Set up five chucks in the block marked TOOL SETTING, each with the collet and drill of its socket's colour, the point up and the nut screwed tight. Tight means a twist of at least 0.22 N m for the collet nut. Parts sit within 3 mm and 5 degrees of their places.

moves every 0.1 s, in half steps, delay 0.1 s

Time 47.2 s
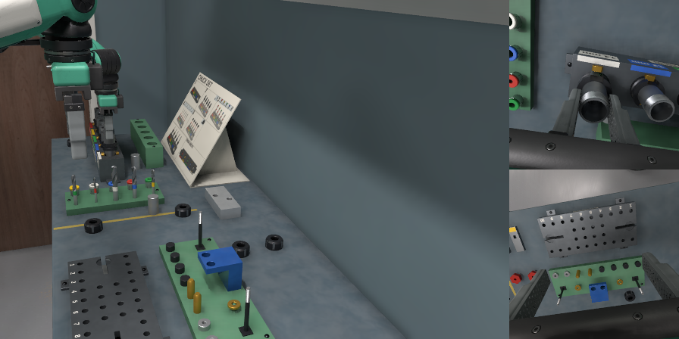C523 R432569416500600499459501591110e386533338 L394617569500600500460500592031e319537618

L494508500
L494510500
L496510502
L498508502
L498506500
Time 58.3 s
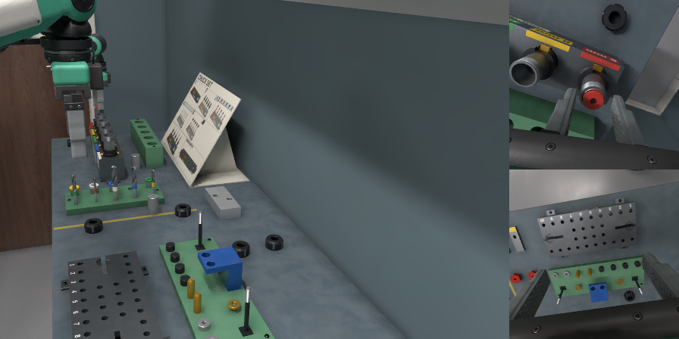C523 R432569416500600499459501591110e386532338 L361616643500600500443500582042e271542630

L498488498
L498476498500502500500
L500462488500504500500
L502452470502506500500
L506460444e506480498
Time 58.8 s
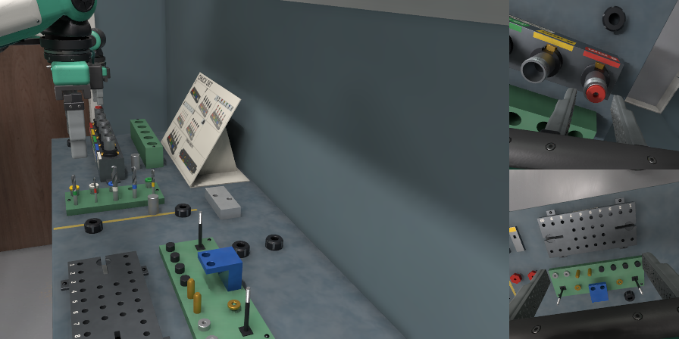C523 R432569416500600499459501591110e386532338 L362610641500600500445500583042e270541629

L512482418500504500500
L516500398
L516510392500504500500
L516514388500504500500
L516512386498504500500
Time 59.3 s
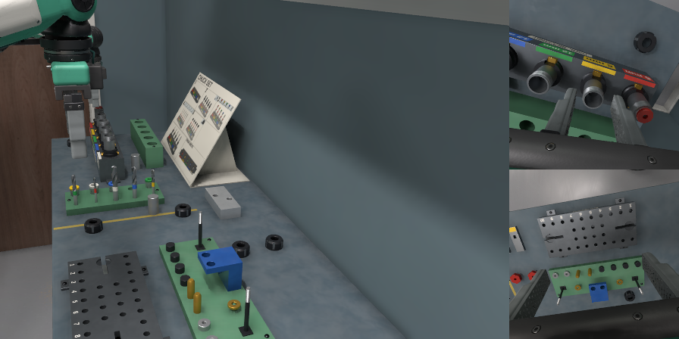C523 R432569416500600499459501591110e386533338 L366608618500600501448499585042e274539629

L516512386498504500500e552488496
L516512388500504500500
L516510388500504500500
L514512388498504500500
L516512390498504500500
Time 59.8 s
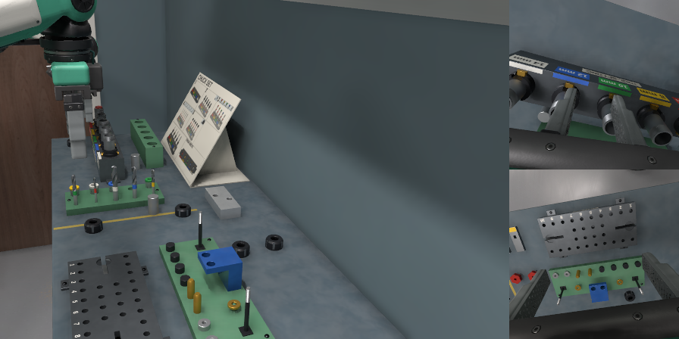C523 R432569416500600499459501591110e386533338 L372611588500600501451499587042e288537628

L516512388498504500500e586494476
L516512388500504500500e586492474
L516512388500504500500e592496466
L516512388498504498500e592502460
L516512388498504498500e594502452
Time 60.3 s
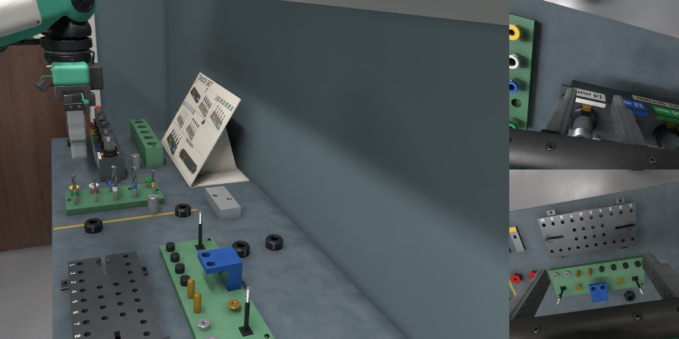C523 R432569416500600499459501591110e386533338 L378615555500600501454499589042e316536620

L514512390500504500500
L514510392500504500500
L512520402498504500500
L510536422498504500500
L506552448498504498500
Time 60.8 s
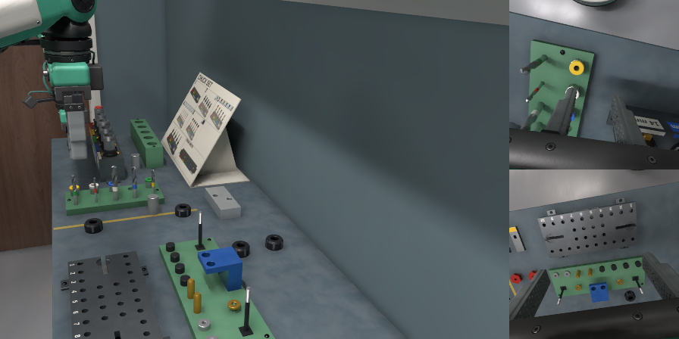C523 R432569415500600499459501591110e386533338 L382621529499600501458499591042e338539605

L502560476498504498500
L498556494
L498540500500502500500
L498520502
L498506500
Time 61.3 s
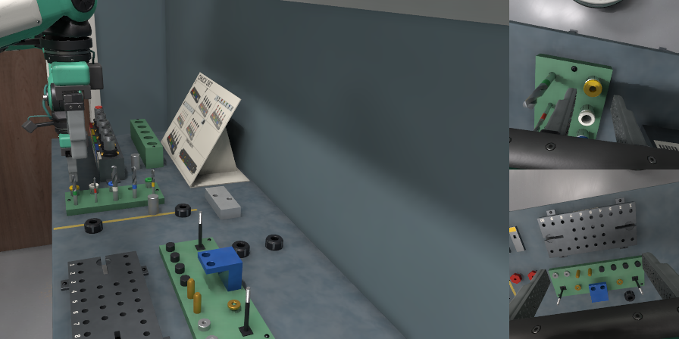C523 R432569416500600499459501591110e386533338 L383633525499600501460499592042e342547602

hold
hold
hold
L498508502
L496516500
L496524498e506510494
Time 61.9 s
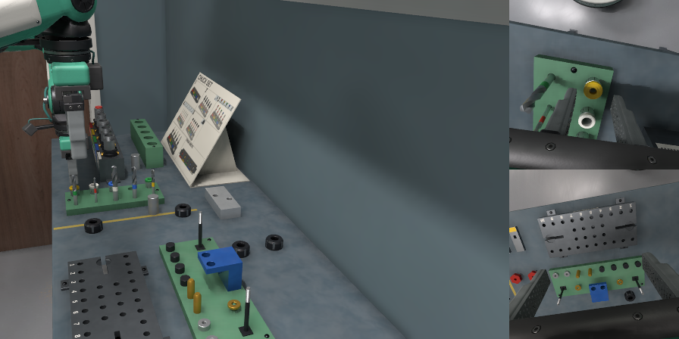C523 R432569416500600499459501591110e386533338 L383635525499600501460499592042e343548602

L498524500
L498520500
L496514500
hold
L498500502
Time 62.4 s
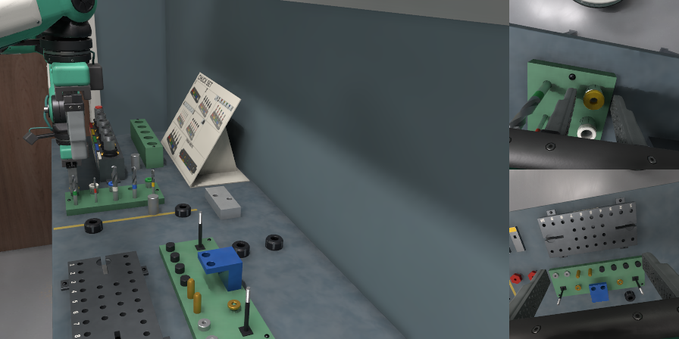C523 R432569415500600499459501591110e386533338 L383640525499600501460499592042e343550601

hold
hold
L498498500500500498460
L498498500500500498460
L498498502500500500466
hold
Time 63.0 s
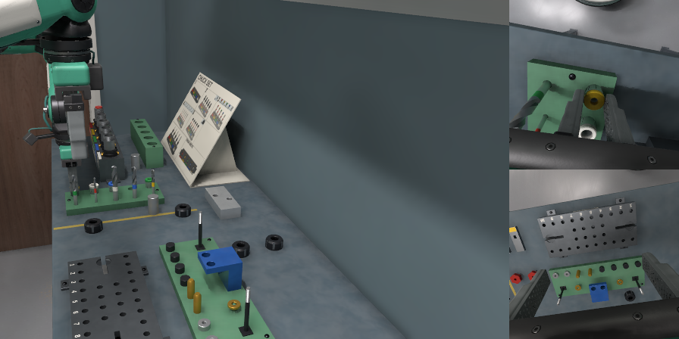C523 R432569415500600499459501591110e386533338 L383640525500600501460499592024e343550601

hold
hold
L496482500
L496464504
L496442516
L492430534
